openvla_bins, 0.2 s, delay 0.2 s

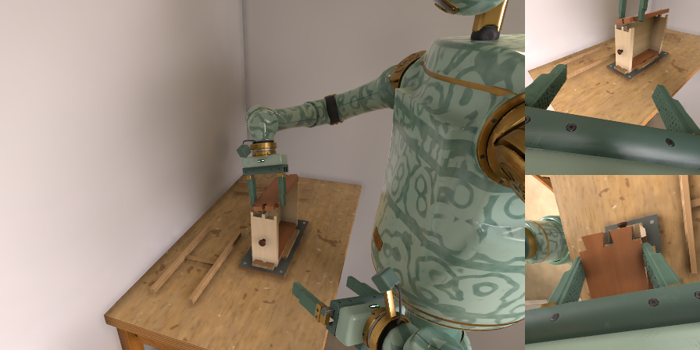R 15 70 894, 8 100 0, -92 8 39, 69. L 114 197 603, -45 -19 87, 88 5 47, 110. Base. Camera 1477, -2 -91 -42

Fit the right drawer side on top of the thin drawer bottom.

127 129 127 128 128 128 138 128 128 128 128 128 128 255 128 128 128
